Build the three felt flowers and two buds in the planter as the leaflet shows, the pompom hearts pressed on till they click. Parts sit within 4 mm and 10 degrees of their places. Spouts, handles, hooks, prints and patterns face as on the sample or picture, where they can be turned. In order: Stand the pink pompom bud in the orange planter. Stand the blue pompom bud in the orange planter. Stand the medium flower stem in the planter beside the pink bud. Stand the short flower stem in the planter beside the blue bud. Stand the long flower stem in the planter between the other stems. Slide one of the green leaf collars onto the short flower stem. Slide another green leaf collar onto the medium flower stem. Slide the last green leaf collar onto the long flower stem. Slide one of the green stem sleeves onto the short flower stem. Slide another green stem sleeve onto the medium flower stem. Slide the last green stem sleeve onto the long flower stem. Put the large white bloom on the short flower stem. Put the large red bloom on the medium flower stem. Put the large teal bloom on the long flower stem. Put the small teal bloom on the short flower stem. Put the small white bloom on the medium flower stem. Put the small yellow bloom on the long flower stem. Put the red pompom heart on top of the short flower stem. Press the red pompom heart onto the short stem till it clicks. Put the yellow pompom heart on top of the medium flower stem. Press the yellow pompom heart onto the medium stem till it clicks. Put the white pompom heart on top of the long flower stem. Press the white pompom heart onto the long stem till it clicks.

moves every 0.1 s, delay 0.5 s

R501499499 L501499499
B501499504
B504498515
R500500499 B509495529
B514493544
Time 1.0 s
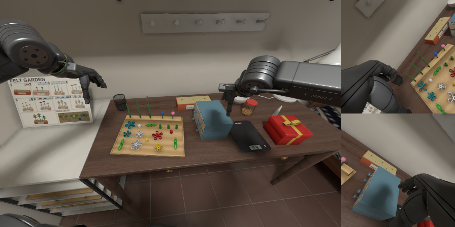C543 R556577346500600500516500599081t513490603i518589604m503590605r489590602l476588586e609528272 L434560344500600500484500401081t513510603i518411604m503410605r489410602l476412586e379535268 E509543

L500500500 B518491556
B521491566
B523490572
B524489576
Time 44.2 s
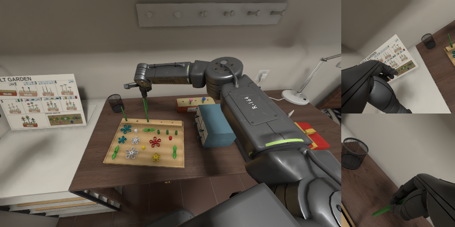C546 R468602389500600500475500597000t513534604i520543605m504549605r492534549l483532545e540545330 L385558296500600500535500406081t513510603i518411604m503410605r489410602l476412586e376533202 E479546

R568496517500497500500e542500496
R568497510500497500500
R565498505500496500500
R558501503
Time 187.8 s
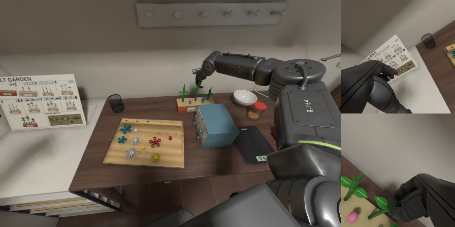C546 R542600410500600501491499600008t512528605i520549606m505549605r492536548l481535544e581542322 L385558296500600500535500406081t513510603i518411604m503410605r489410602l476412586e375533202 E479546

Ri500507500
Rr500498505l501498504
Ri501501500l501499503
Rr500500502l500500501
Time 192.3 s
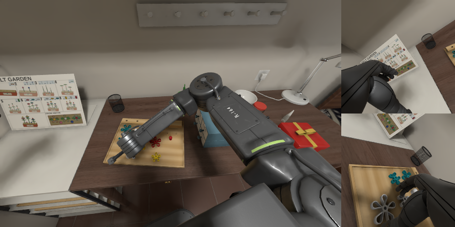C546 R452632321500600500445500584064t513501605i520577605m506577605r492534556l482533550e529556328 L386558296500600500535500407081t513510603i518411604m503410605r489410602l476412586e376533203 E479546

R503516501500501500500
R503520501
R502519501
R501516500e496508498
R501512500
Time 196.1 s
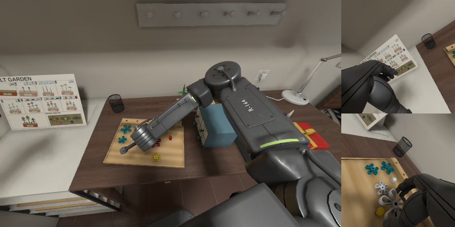C546 R471623330498600504464495593053t513506605i520572606m506572605r492535551l482534546e546545330 L385558296500600500535500406081t513510603i518411604m503410605r489410602l476412586e376533203 E479546

R558482541503514500500t501504500
R557483542504514500500
R556483544504515499500
R555484545504516499500t500504500m500497500
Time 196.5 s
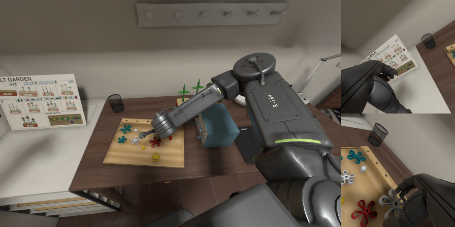C546 R490616341498600508479492598052t513507605i520572606m506571605r492535551l482534546e565540327 L385558296500600500535500406081t513510603i518411604m503410605r489410602l476412586e376533203 E479546

R553484546504516499500
R552484547504516499500e522499486
R551485547504516499500i499498500e516498489
R551485548504516499500e511498492
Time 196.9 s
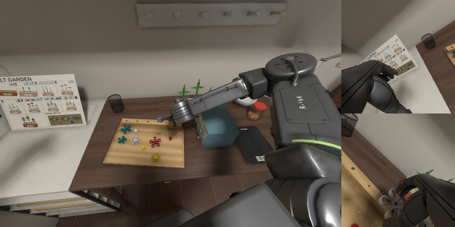C546 R511610357500599512497488599052t513507605i520571606m506571605r492535551l482534546e582540321 L385559296500600500535500406081t513510603i518411604m503410605r489410602l476412586e375533203 E479546

R550485549504515499500e507499495
R549485550504515499500e501499499
R548486551504515499500
R547486551504516499500
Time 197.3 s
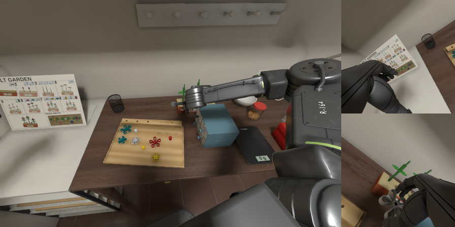C546 R525606370502599515512485598052t513507605i520571606m506571605r492535551l482534546e590540316 L385559296500600500535500406081t513510603i518411604m503410605r489410602l476412586e375534203 E479546

R544488548504517499500
R540490544505518498500
R535494538504514498500t499504500i501499500
R530498533
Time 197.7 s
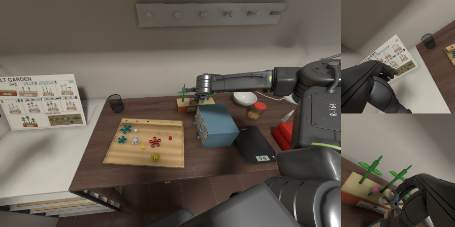C546 R541601386506598518528481594051t513507605i519571606m506571605r492535551l482534546e592539315 L385558296500600500535500406081t513510603i518411604m503410605r489410602l476412586e375533203 E479546

R521502524502504500500
R514505515i500499500
R506505507501501500500
hold
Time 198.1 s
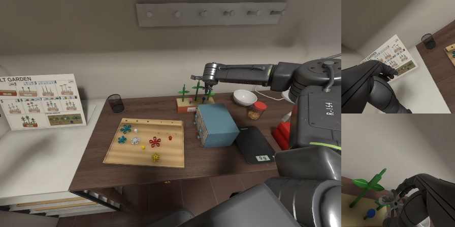C546 R557597403511597520547477585051t513507605i519571606m506571605r492535551l482534546e589540317 L385558296500600500535500406081t513510603i518411604m503410605r489410602l476412586e375533203 E479546

R500501500
hold
hold
R498503501
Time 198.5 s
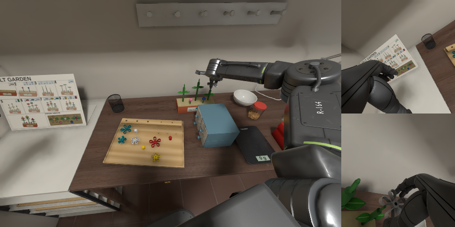C546 R563598409512597520550476583050t513508605i520571606m506571605r492535551l482534546e587542319 L385558296500600500535500406081t513510603i518411604m503410605r489410602l476412586e375533202 E479546

R496507502
R496509502500501500500
R498509501
R499507499
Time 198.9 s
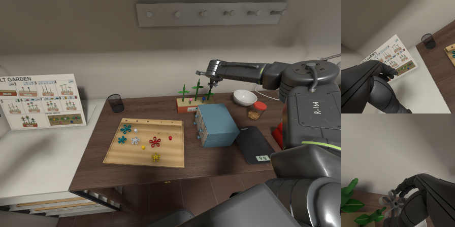C546 R563599410512597521550476583050t513508605i520571606m506571605r492535551l482534546e586542319 L385558296500600500535500406081t513510603i518411604m503410605r489410602l476412586e375533202 E479546

R500505499
R500504498
R500503498
R499502498m500497500
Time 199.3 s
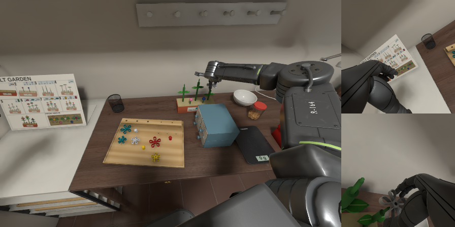C546 R562601411513597520551476583050t513508605i520570606m506571605r492535551l482534546e584543320 L385558296500600500535500406081t513510603i518411604m503410605r489410602l476412586e375533203 E479546

R499502498
Rt500504500i500498500
R500501498
R501501499
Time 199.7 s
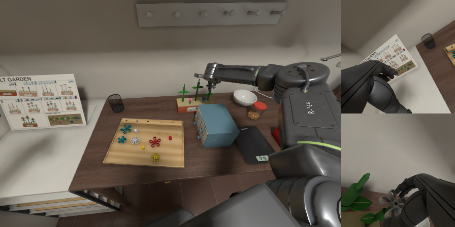C546 R562603411513597520551476583050t513508605i520570606m506571605r492535551l482534546e584544320 L385558296500600500535500406081t513510603i518411604m503410605r489410602l476412586e375533202 E479546

R502501501
R502500502498500501500
R502500502495500503500
R503500502491500506500
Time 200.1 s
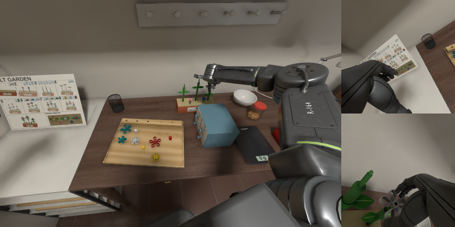C546 R562604410513597520551476583049t513508605i520570606m506570605r492535551l482534546e584544320 L385558296500600500535500406081t513510603i518411604m503410605r489410602l476412586e375533202 E479546

R502501502487500508500
R502501501489500508500
hold
hold
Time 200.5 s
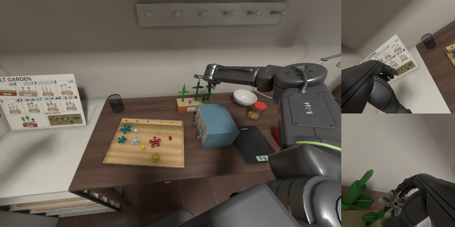C546 R562604411512598519551478583049t513508605i520570606m506570605r492535551l482534546e584544321 L385558296500600500535500406081t513510603i518411604m503410605r489410602l476412586e375533203 E479546

hold
hold
hold
R500498500499500501500
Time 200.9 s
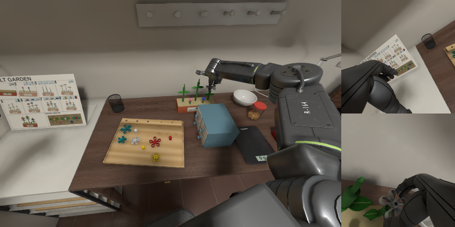C546 R562605412504600507552492585049t513508605i520570606m506570605r492535551l482534546e582545322 L385558296500600500535500406081t513510603i518411604m503410605r489410602l476412586e375533203 E479546

R500497500497500502500
R500497500495500503500
R501497500495500503500
R501498499496500502500
R501498499
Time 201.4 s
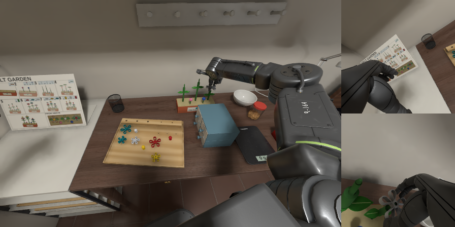C546 R562605411503600506552493585049t513508605i520570606m506570605r492535551l482534546e582545322 L385558296500600500535500406081t513510603i518411604m503410605r489410602l476412586e375533203 E479546

hold
hold
hold
Rt500502500m500499500
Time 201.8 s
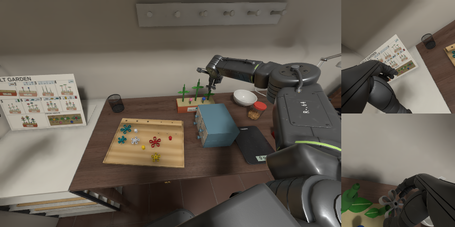C546 R562604412500600501552499585049t513509605i520570606m506570605r492535551l482534546e581545322 L385558296500600500535500406081t513510603i518411604m503410605r489410602l476412586e375533202 E479546

Rt500499500i500501500m500500501
Rm500501500
Rt500498500i500502500m500502500
Rt500498500i500503500m500503499
Rt500497500i500503500m500503500
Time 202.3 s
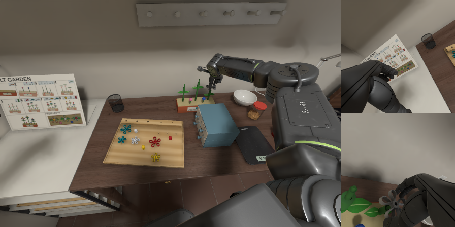C546 R562604411500600500552500585049t513509605i520570606m506570605r492535551l482534546e580545322 L385558296500600500535500406081t513510603i518411604m503410605r489410602l476412586e375533202 E479546

Rt500495500i500506500m500506500r500500502l500500501
Rr500499502l500499502
Rr500499503l500499502
Rl500499502
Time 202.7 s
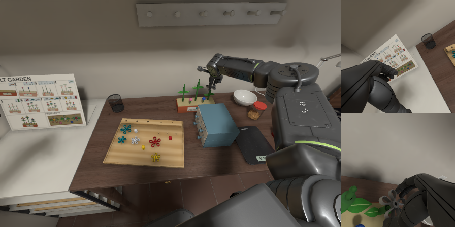C546 R562604411500600500552500585052t513507605i520571606m506572606r492535551l482534546e580545322 L385558296500600500535500406081t513510603i518411604m503410605r489410602l476412586e375533202 E479546

R500500499t500499500
Rr499500502l500500502
R500503499
R500507499
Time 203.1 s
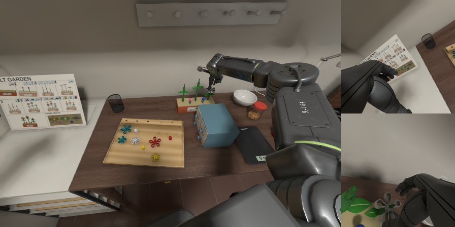C546 R562604411500600500552500585062t512502605i520577606m506577606r492534553l482533548e580545322 L385558296500600500535500406081t513510603i518411604m503410605r489410602l476412586e375533202 E479546

R500511499
R501512499e496504502
R501510499e495502503
hold
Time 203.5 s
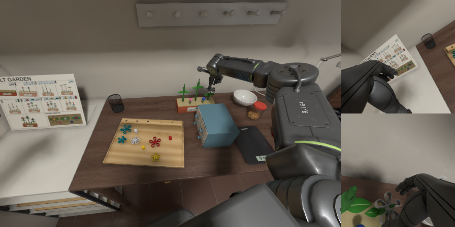C546 R562604412500600500552500585064t512501605i520577606m506578606r491533555l482533550e580545322 L385558296500600500535500406081t513510603i518411604m503410605r489410602l476412586e375533202 E479546

R500502499
hold
hold
hold
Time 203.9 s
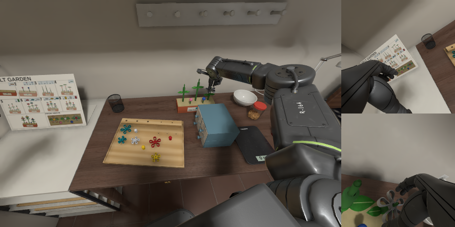C546 R562608412500600500552500585064t512501605i520577606m506578606r491534556l482533550e580546323 L385558296500600500535500406081t513510603i518411604m503410605r489410602l476412586e375533202 E479546

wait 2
R500490498
R500481498
R498472496500498500500
R495470492500496500500
R487477481500494500500
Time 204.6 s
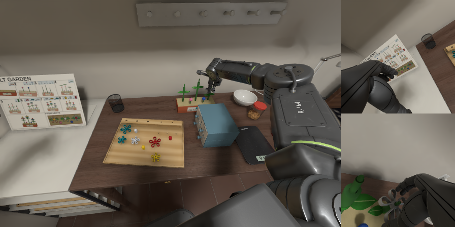C546 R562608412500600500552500585064t512501605i520577606m506578606r491534556l482533550e579546323 L385558296500600500535500406081t513510603i518411604m503410605r489410602l476412586e375533202 E479546

R480486472500492500500
R475495466500487500500
R474501465500482500500e521496487
R470506460500479500500e521497486
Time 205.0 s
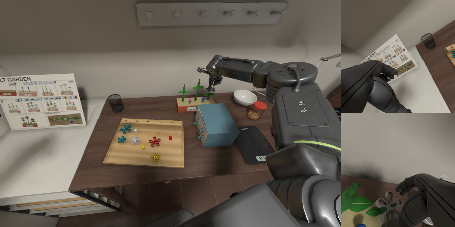C546 R562602411500600500551500586064t512501605i520577606m506578606r491534556l482533550e581543322 L385558296500600500535500406081t513510603i518411604m503410605r489410602l476412586e375533202 E479546

R466510455499477500500
R461513449499477500500
R458514446499477501500
R456516445499477501500
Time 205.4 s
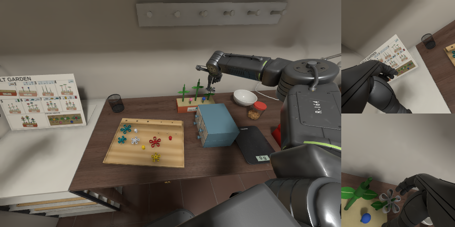C546 R556598403500600501542499591064t512501605i520577606m506578606r491534556l482533550e588541318 L385558296500600500535500406081t513510603i518411604m503410605r489410602l476412586e375533203 E479546

R456516446499476501500
R455517448499476500500e501503500
R455517450499476500500e497501503
R454518451499477500500e492501507
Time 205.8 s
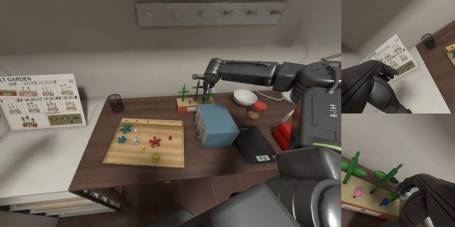C546 R545601389501600501519499598064t512501605i520577606m506578606r491534556l482533550e594541313 L385558296500600500535500406081t513510603i518411604m503410605r489410602l476412586e375533203 E479546

R454518453499477501500e487503510
R452519454499478501500e481504514
R450521455499479501500e474506518
R447523458499480500500e467507522
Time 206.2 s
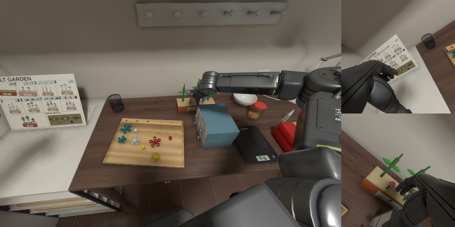C546 R531607373501600501493499600064t512501605i520577606m506578606r491534556l482533550e596542313 L385558296500600500535500406081t513510603i518411604m503410605r489410602l476412586e375533203 E479546

R446524461499479500500e462508523
R446524466500478501500e459510522
R448523470500478501500e459510520
R455521475500478501500
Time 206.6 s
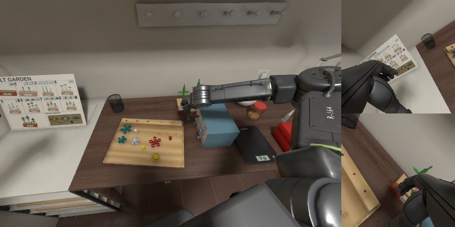C546 R513614356500600501466500594064t512501605i520577606m506578606r491534556l482533550e591544317 L385558296500600500535500407081t513510603i518411604m503410605r489410602l476412586e375533203 E479546

R462519479500479501500
R468520482500484501500
R471520484
R478519488500495500500
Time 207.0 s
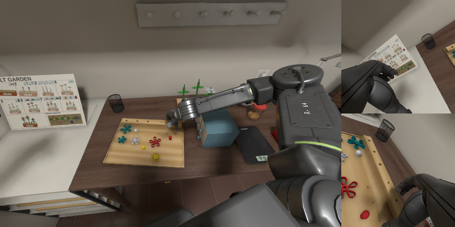C546 R498621346501600500447500585064t512501605i520577606m506578606r491534556l482533550e578546324 L385558296500600500535500407081t513510603i518411604m503410605r489410602l476412586e375533203 E479546

R486516492
R494510495500498500500
R498505498
hold
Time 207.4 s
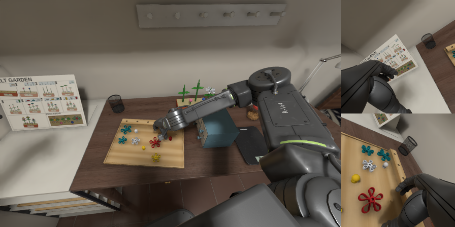C546 R484631339500600500431500572064t512501605i520577606m506578606r491534556l482533550e567555326 L384563295500600500535500406081t513510603i518411604m503410605r489410602l476412586e374537202 E479546

hold
hold
R501507499
R501515499
